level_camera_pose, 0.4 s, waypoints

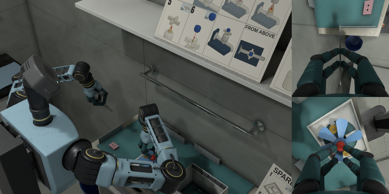R -31 1161 1142, 0 100 -1, -95 0 -32, 13, tips 19 -15 131, 19 14 131, -19 14 131, -19 -14 131. L -272 1084 1420, 24 94 23, -69 33 -64, 0, tips 19 6 131, 19 -7 130, -19 -6 130, -19 7 130. Camera 1264, -3 60 80, 100 5 0
R492790535500600499405500468013t500500500i500500500m500500500r500500500 L432771605524594523431533436000t500500500i500500500m500500500r500500500

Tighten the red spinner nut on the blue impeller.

R493791536500600500402500478010t499501500i500498500 Lt500489495i500521488m500524484r500476485
